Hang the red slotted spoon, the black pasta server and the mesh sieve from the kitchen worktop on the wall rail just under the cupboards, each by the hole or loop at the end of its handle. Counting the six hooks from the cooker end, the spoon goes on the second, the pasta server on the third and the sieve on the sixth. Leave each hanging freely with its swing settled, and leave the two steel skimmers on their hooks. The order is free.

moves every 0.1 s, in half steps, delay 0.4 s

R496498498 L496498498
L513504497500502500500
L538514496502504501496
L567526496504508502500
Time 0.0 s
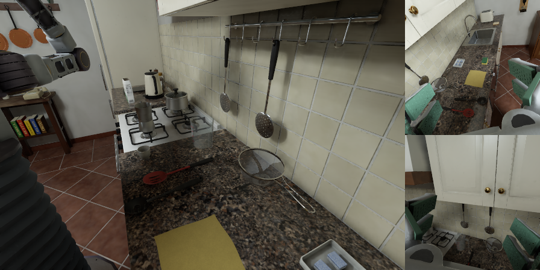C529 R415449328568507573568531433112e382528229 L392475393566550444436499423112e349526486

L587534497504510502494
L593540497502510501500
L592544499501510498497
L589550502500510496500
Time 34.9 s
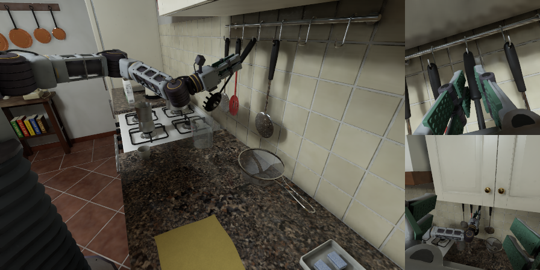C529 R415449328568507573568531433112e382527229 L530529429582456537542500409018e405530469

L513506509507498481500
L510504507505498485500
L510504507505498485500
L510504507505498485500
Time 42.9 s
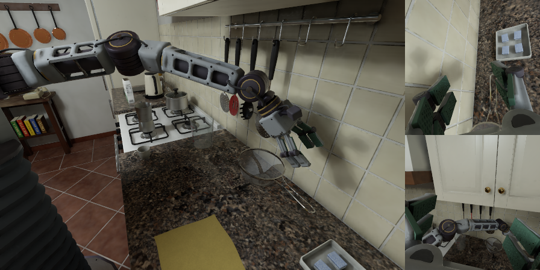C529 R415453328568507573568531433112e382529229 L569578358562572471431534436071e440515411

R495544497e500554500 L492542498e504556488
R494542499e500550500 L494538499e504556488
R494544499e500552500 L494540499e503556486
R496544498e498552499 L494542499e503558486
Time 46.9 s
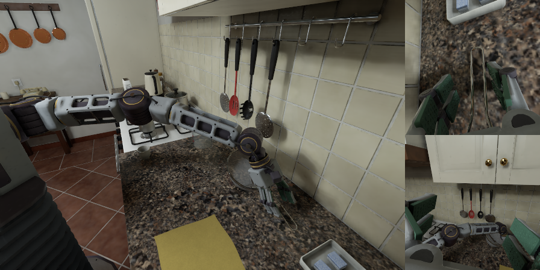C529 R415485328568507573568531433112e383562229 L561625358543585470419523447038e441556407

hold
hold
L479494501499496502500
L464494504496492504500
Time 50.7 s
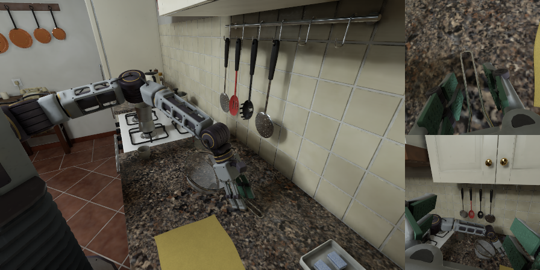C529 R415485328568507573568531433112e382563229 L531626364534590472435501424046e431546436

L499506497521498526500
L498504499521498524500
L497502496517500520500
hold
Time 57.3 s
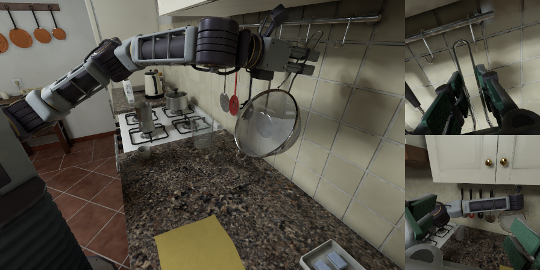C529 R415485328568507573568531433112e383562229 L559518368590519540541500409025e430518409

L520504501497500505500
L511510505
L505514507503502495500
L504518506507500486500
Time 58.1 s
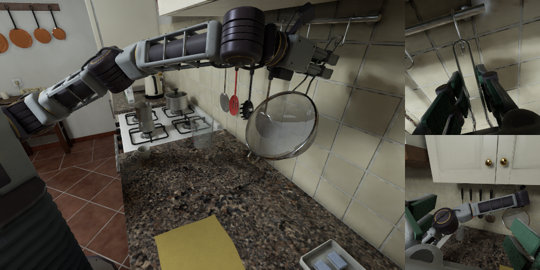C529 R414485328568507573568531433112e383562229 L569521366589521541542500409025e434523397

L512506508512498472500
L513504509512500472500
L515502510513500473500
L517502511513500473500
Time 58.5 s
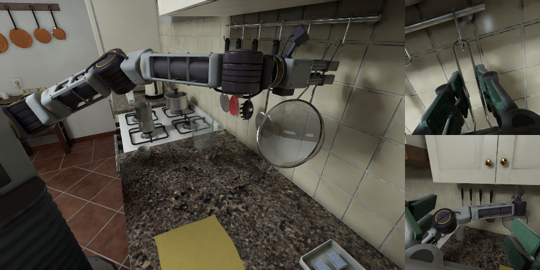C529 R415485328568507573568531433112e383562229 L573524367591499542542500409025e435526399

L515506510514498471500e511546452
L513508511513498475500e511548447
L504504504508500484500e506536461
L497500501
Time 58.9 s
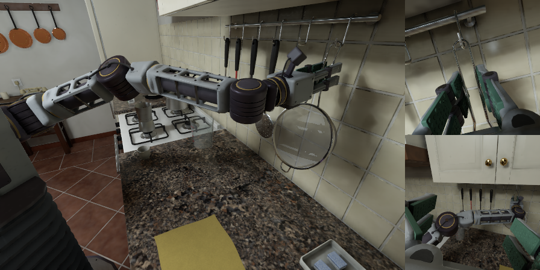C529 R415485328568507573568531433112e383562229 L577525369588477541542500409025e437532395

hold
hold
L494500499500500500522
hold
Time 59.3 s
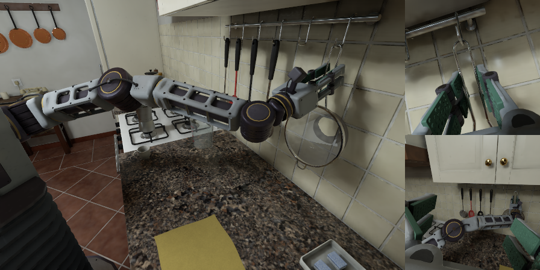C529 R414485327568507573568531433112e383562229 L579526370585464539542500409025e438537390

hold
hold
hold
hold
L495496502
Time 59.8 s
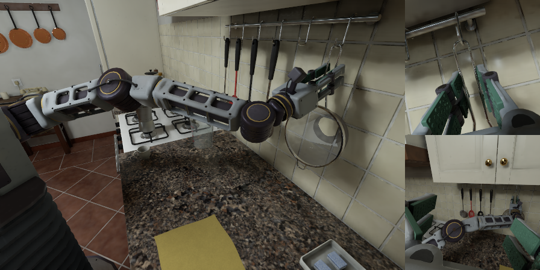C529 R415485328568507573568531433112e383562229 L579526370585464539542500409025e438537390

hold
hold
hold
hold
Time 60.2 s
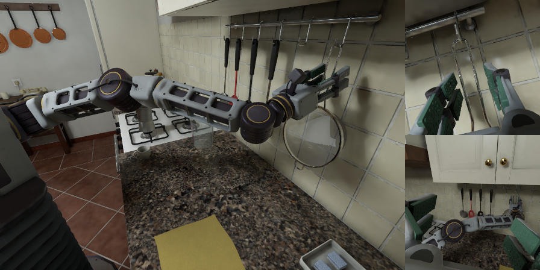C529 R415485328568507573568531433112e383562229 L580527370585464539542500409047e438537390

L493496501
hold
L493494501
hold
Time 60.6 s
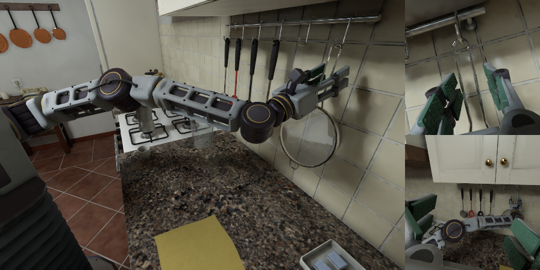C529 R415485328568507573568531433112e383562229 L579527370585464539542500409047e438537390

hold
hold
hold
L472498488499500502500
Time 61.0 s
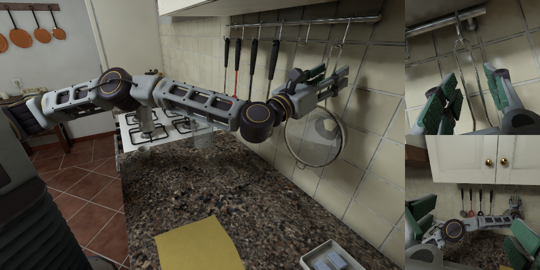C529 R415485328568507573568531433112e383562229 L579526370585464539542500409047e438537390

L451502478497500505500
L436502472495500511500
L430504469494500513510
L427508468491500518500
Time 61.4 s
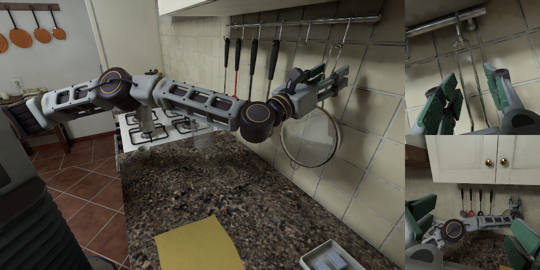C529 R415485328568507573568531433112e383562229 L578527370585465539542500409047e438535392

L428514466488500523520
L428518466487500529500
L429520467487500531505
L440516472487500527500
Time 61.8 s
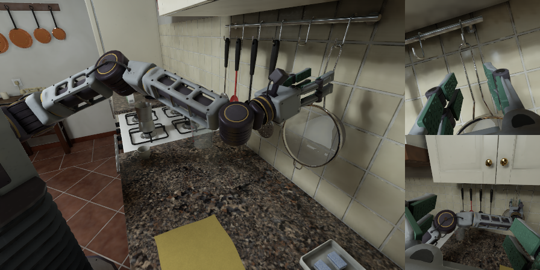C529 R414485328568507573568531433112e383562229 L562530363589478541542500409062e434524401

L454512479490500520500
L474508489494500513500
Le501496489
hold
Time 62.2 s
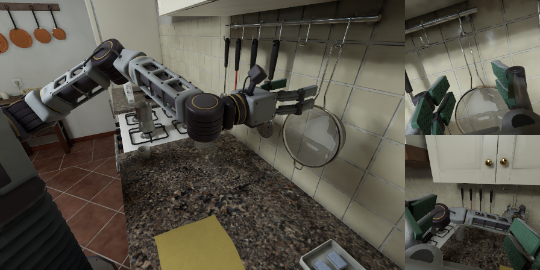C529 R415485328568507573568531433112e383563229 L551534357591497542542500409072e430518407

hold
L496496500
hold
hold
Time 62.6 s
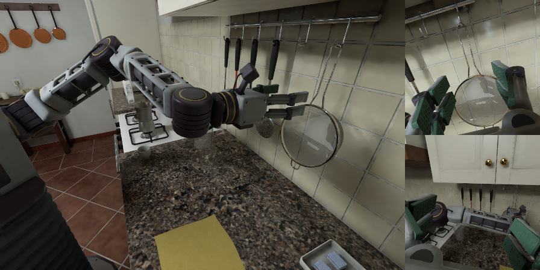C529 R415485328568507573568531433112e383562229 L548536356591503542542499409072e429517408

L497496501
hold
L498496499
hold
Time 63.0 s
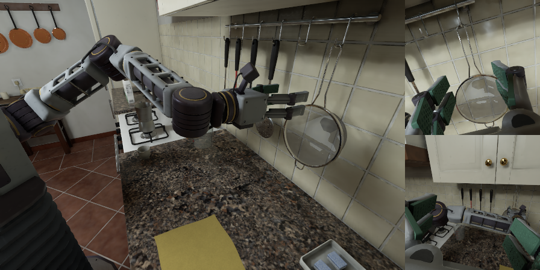C529 R415485328568507573568531433112e383562229 L548536356591503542542499409072e429517408

hold
hold
hold
hold
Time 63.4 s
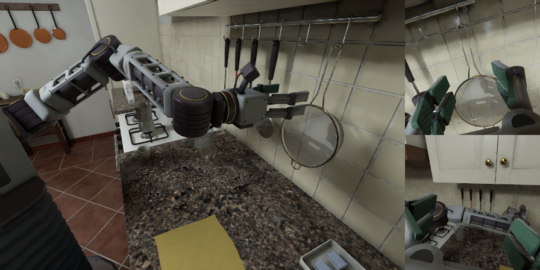C529 R415485328568507573568531433112e383562229 L548536356591503542542499409072e429517408

hold
hold
hold
hold
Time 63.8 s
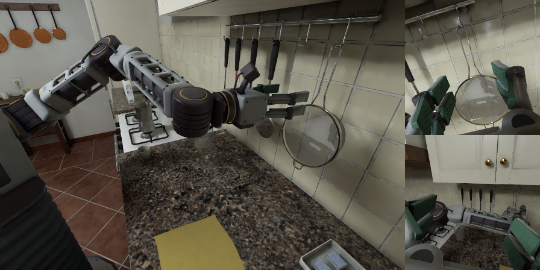C529 R415485328568507573568531433112e383562229 L548536356591503542542499409072e429517408

hold
hold
hold
hold
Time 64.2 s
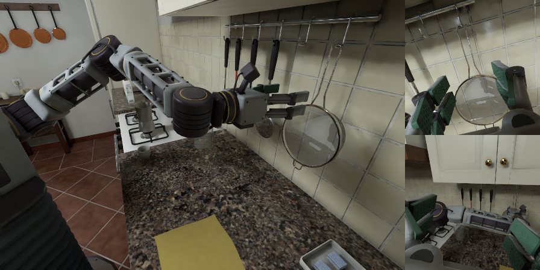C529 R415485328568507573568531433112e383562229 L548536356591503542542499409072e429517408

hold
hold
hold
hold
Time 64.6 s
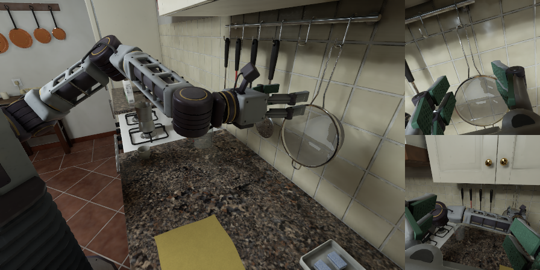C529 R415485328568507573568531433112e383562229 L548536356591503542542499409072e429517408

hold
hold
hold
hold
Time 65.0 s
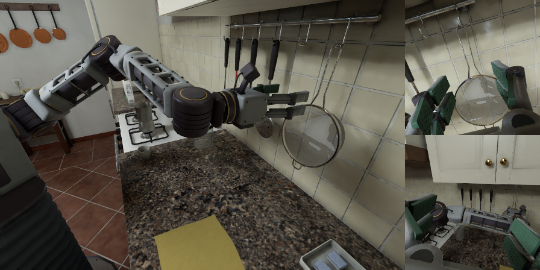C529 R415485328568507573568531433112e383562229 L548536356591503542542499409072e429517408

done
